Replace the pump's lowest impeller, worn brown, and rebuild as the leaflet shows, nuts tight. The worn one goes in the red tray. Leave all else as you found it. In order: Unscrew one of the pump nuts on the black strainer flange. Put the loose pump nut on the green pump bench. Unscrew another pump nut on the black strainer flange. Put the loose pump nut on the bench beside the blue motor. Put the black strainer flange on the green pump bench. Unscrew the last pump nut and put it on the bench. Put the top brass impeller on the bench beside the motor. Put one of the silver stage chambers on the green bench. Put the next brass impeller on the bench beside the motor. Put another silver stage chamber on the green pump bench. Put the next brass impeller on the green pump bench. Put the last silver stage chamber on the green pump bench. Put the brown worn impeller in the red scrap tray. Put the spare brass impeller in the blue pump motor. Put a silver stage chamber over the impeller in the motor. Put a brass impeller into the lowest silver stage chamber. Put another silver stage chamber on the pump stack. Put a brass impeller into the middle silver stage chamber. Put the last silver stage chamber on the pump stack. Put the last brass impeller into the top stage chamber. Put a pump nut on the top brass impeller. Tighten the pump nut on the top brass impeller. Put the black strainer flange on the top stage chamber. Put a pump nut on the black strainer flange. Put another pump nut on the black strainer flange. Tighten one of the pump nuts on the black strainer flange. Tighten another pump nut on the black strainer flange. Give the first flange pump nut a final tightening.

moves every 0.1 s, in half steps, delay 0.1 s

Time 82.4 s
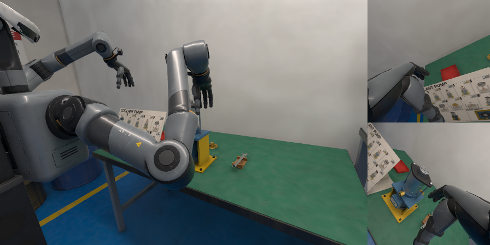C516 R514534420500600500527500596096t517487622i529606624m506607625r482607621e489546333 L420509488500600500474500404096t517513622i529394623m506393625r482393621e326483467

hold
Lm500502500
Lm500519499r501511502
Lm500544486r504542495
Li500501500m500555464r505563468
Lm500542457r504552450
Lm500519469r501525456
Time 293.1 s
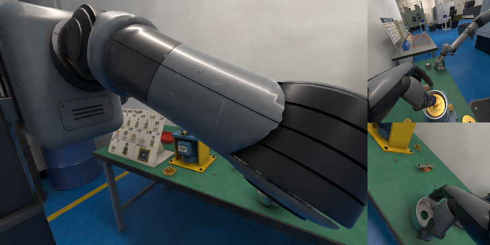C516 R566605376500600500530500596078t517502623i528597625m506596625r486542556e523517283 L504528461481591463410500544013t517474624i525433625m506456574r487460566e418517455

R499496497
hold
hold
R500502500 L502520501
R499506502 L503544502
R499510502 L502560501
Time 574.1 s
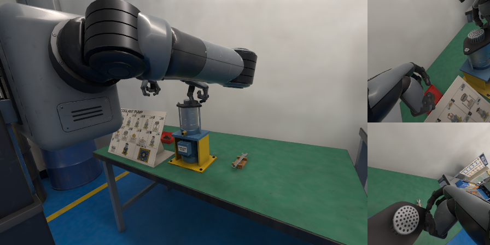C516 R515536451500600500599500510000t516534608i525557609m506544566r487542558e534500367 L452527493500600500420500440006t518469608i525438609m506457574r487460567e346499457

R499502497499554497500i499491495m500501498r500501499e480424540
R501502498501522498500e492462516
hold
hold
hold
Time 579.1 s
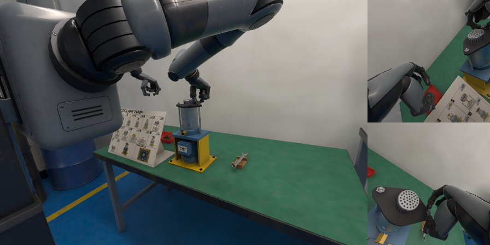C516 R516537452500600499562501579006t515530607i525560609m506545564r487542557e539466355 L452527493500600500420500440006t518469608i525438609m506457574r487460567e346499457

R501500503499398502500t502502500i500499500m500499511r500498510e509492454
R501498503501410503500t502505500i500495500m500499509r500499508e499476476
R501498503501424503500t501500500
R501498503501430503500i499495500
R498498503501442503500t500502499i500498498
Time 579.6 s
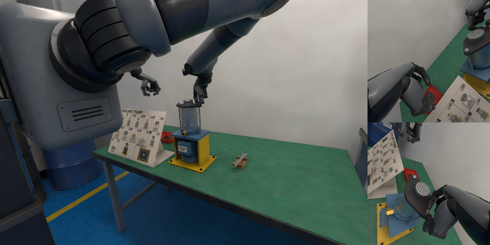C516 R516537453500600499482501598003t517532607i525558610m506544575r487540566e541463345 L452527493500600500420500440006t518469608i525438609m506457574r487460567e346499457

R499500502502470501500t501505498i500496497m500500497r500500498
Rt501508497i499495496r500500497
R499500497500502500500i500496497m500500497
R501500498498514499500i500494497m500500497r500500497
R501500498498540499500t501505498i500495497m500500497r500500497e493474496
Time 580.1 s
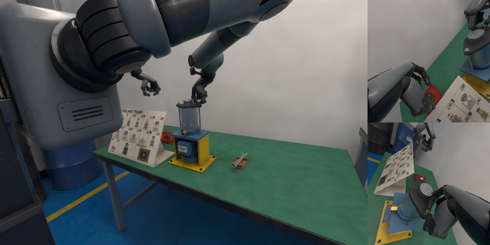C516 R516537453500600500465500594001t517533607i525557609m506544572r487540564e541464346 L452527493500600500420500440006t518469608i525438609m506457574r487460567e346499457

R501500498500562500500t501506498i499494497m500500497
R501500498503570499500m500500497r500500497
R502500497503580499500t502507498i500493497m500500497e498502511
R501500498500590500500t502508497m500500497r500501497
R499500497500598500500
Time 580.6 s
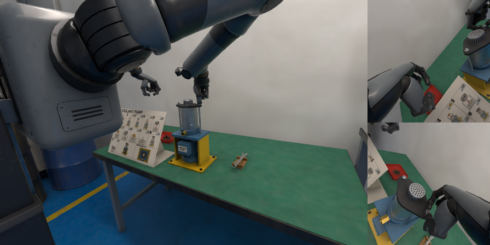C516 R516537452500600500527501596001t517533607i525557609m506544567r487541559e540461346 L452527493500600500420500440006t518469608i525438609m506457574r487460567e346499457

R499500497501608498500m500501498r500501498e477498568
R497500498501614498500
R497500498501614498500e456498590
R496500500501614498500m500501499r500501499
R496498500498612499500
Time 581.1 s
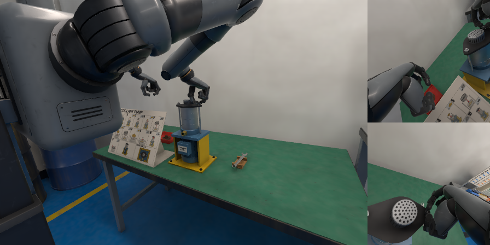C516 R515537451499600501596500527001t516533607i525557609m506545564r487542557e533461364 L452527493500600500420500440006t518469608i525438609m506457574r487460567e346499457

R496498502498584499500t501504498i500497498
R496500502498540499500t501500500i500500499m500499501r500499501e476504532
R500500500498482499500t501499500i500501500
R504500500499426502500t501497500i500502500
R506502499499394502500t500497500i500503500e547484423
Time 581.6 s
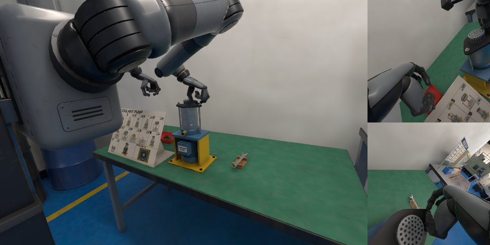C516 R515537452500600500600500494002t517533607i525558609m506544565r487542557e526463375 L452527493500600500420500440006t518469608i525438609m506457574r487460567e346499457

R504502500499384502500t500497500
R503502502499384502500e544496410
R502502504499384502500
R501500503500388500500
R501500503502396501500t500502500i500501500m500499504r500499504e515496446
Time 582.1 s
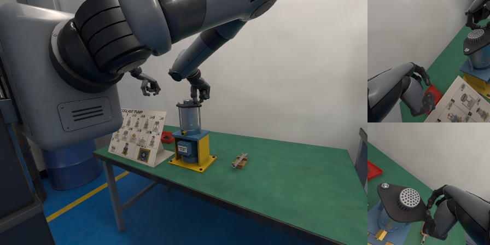C516 R516537452500600499553501585007t517529607i525560609m506544565r487542557e538461353 L452527493500600500420500440006t518469608i525438609m506457574r487460567e346499457

R501498503501404503500t501504500i500496500m500499510r500499509e498470468
R501498503501420503500t501505500i500495500e489464491
R500498504501432503500
R500498504499436502500t501500500i500499499e504514505
R499498502502452501500t501503498i500497497m500500499r500500499
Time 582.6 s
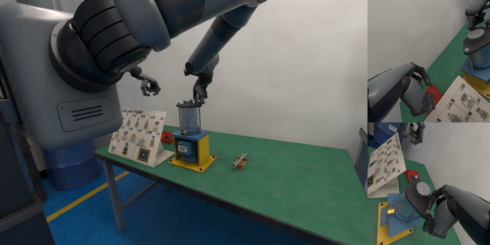C516 R516537453500600500478500598002t517532608i525557610m506543574r487541566e538456347 L452527493500600500420500440006t518469608i525438609m506457574r487460567e346499457

R500500500502476501500t501506497i500495496m500500497r500500497
hold
Rt500502499i500497499m500500497r500500497
Rt500503499m500500497r500500497
Rt500504499i500496498m500500497
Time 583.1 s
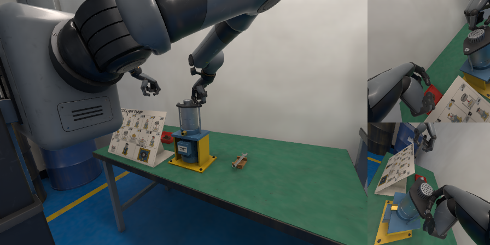C516 R516537453500600501463500593001t518533607i525557609m506543571r487541563e540460347 L452527493500600500420500440006t518469608i525438609m506457574r487460567e346499457

R498500499498504499500t500505498i499495497m500500497r500500497
R500500500498526499500t501506498i500494497m500500497e498488496
R501500498500552500500t501504498i500495497m500500497r500501497e499490490
R501500498503562499500i500496498m500500497
R501500498503570499500t501505498i500495497r500501498
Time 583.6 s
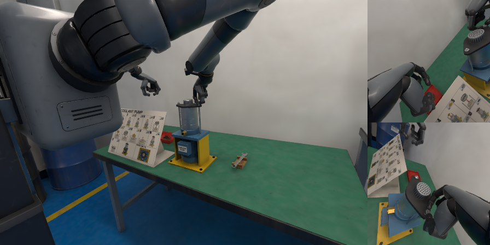C516 R516537453500600500487500599001t517533607i525557609m506544566r487541558e539459346 L452527493500600500420500440006t518469608i525438609m506457574r487460567e346499457

R501500498500580500500t501506498i500494497m500501498r500501499
R499500497500590500500r500501499
R499500497501602498500t501508498i499493497m500501499
R499500497501610498500e475498571
R498500499501614498500t502508497
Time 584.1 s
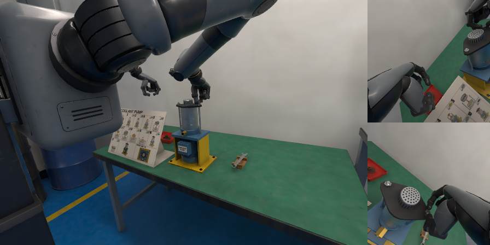C516 R516537452499600500565501576001t516533607i525557609m506545564r486543557e538461352 L452527493500600500420500440006t518469608i525438609m506457574r487460567e346499457

R497500498501616498500e455502592
R496500500501616498500
R496500500498610499500t502506497i500494496e447514583
R496500500498574499500t501502499i500498499
R497500501498524499500t500499500i500501500
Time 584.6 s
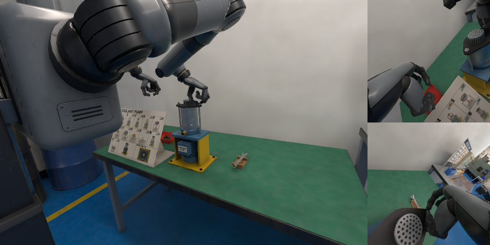C516 R515537451500600501599500484001t516533607i525557609m506545564r486543557e527462374 L452527493500600500420500440006t518469608i525438609m506457574r487460567e346499457

R502500501497464501500t500498500i500501500
R504500500497414501500t500497500i500502500
R504500500500390500500t500497500i500503500e549484420
R504502500499384502500i500502500
R504502500499382502500e543498407
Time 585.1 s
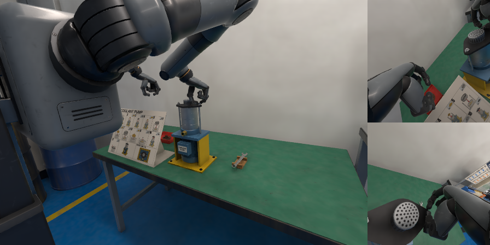C516 R515537452500600500591500541005t516530607i525560609m506545564r486543557e532461366 L452527493500600500420500440006t518469608i525438609m506457574r487460567e346499457

R503502502499384502500i500502500m500499502r500499502
R501498503502392501500t501501501m500499504r500499504e522500429
R501498503501400503500i500501500m500499507r500499505
R501500503501412503500t502505500i500494499m500500510r500499508e497476477
R501498503501426503500t501505500
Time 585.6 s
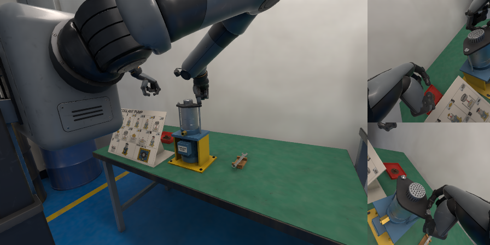C516 R516537452500600499514501599005t516531608i525562609m506543569r487541561e539460347 L452527493500600500420500440006t518469608i525438609m506457574r487460567e346499457

R501496503500436500500t501500500
R500498504500440500500t501501499i500499499m500500501
R498500503502456501500t501504497i500497497m500500498r500500499e511534505
R498500499501480503500t501508496i500495496m500500497r500500497
R499500497499496502500i500495497m500500497
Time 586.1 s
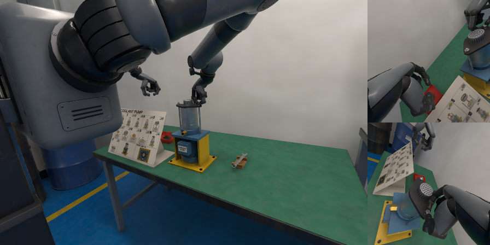C516 R516537453500600500464500593001t517532607i525557608m506544574r487541566e539460347 L452527493500600500420500440006t518469608i525438609m506457574r487460567e346499457

R498500499498502499500i500493497m500500497r500500497
R500500500499520497500t501504499i500495498m500500497r500500497e499492494
R501500498501546498500t501502500i500497499m500500497
R502500497502562501500t501503499i500497498m500500497r500500497e493478496
R502500497500568500500t501504499i500496498m500500497
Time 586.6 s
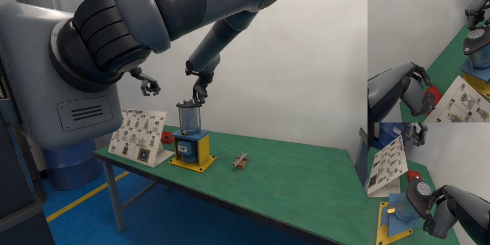C516 R516537453500600500485500599001t517533607i525557608m506544569r487541561e539459346 L452527493500600500420500440006t518469608i525438609m506457574r487460567e346499457

R501502498501580498500t501505498i500495497m500500497r500501497
R499502497503590499500t501506498i499494497m500500497
R499500497503600499500t501507497i499493496m500500497r500501498e487504548
R499500497501608498500m500501498r500501498
R498500499501612498500t502508497m500501498e462494585
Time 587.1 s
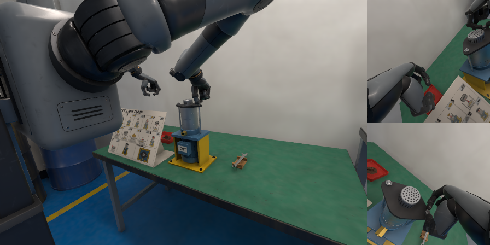C516 R516537452499600500563500578001t517533607i525557608m506544565r487542558e538459351 L452527493500600500420500440006t518469608i525438609m506457574r487460567e346499457

R497500498500614500500
R496498500498614499500e449506591
R494498501498612499500t502507497
R496498502499580497500t501503499i500497499
R497500501498536499500t500499500i500501500
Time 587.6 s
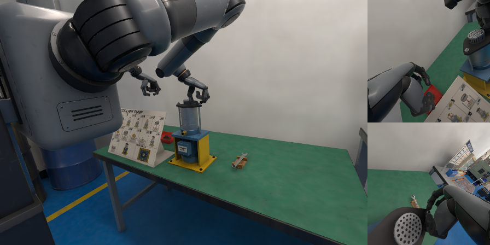C516 R515537451500600501599500486001t516533608i525557608m506545563r486543556e526460373 L452527493500600500420500440006t518469608i525438609m506457574r487460567e346499457

R500500500499476502500e506488487
R504502500499420502500t500497500i500502500
R506502499500392500500i500502500
R506502499500386500500e549492413
R503500502499384502500
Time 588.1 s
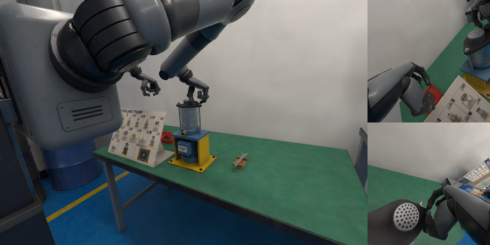C516 R515537452500600500593500537005t516530607i525559608m506545563r486543556e530459367 L452527493501600500420500440006t518469608i525438609m506457574r487460567e346499457

R502500504499382502500e537502413
R501502503500390500500i500501500m500500501r500500501
R501500503502400501500t501501500m500499504r500499503e514498450
R501500503501410503500t502506500i500497500m500499512r500498510e501482472
R501498503501422503500t501506500i499496500e490470494
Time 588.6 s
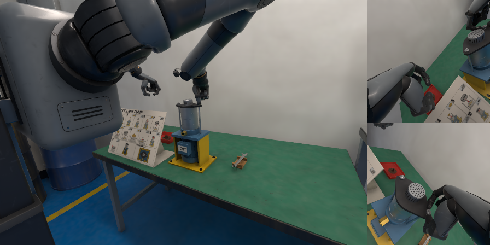C516 R516537452500600499518501598005t516531607i525560608m506544566r487542558e539458348 L452527493500600500420500440006t518469608i525438609m506457574r487460567e346499457

R501498503499434502500t501500500i500496500
R500498504500440500500t501501499i500499499m500500501
R498498503502450501500t501504497i500496497m500500498r500500498e513536501
R500498500502472501500t501509496i500495496m500500497r500500497
Rt501508497m500500497
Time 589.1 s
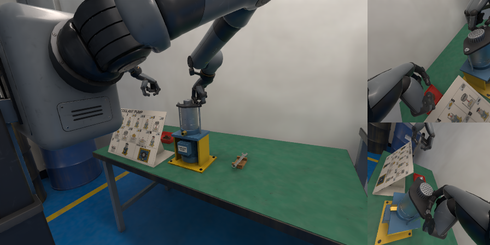C516 R516537453500600501464500593001t518533607i525557608m506544574r487541565e538458348 L452527493500600500420500440006t518469608i525438609m506457574r487460567e346499457

Ri500494497m500500497r500500497
R497500501m500500497r500500497
Rm500500497
R497502501500502500500m500500497r500500497
R500502500498520499500m500500497e489472503
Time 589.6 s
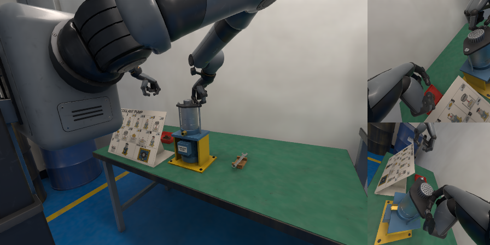C516 R516537453500600501463499593000t517534607i525558608m506544569r487541561e539459347 L452527493500600500420500440006t518469608i525438609m506457574r487460567e346499457

R501502498498544499500
R501502498500556500500m500500497r500501498e497488493
R501502498500560500500
R501502498503570499500
R501502498503582499500m500501498r500501499
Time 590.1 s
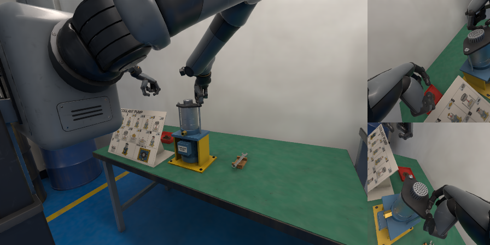C516 R516537452500600499506501600000t517534607i525557608m506544565r487542558e538455347 L452527493500600500420500440006t518469608i525438609m506457574r487460567e346499457

R499502497503592499500
R498502499501604498500e481500558
R498500499500614500500
R498500499500616500500e457496589
R497500501501616498500
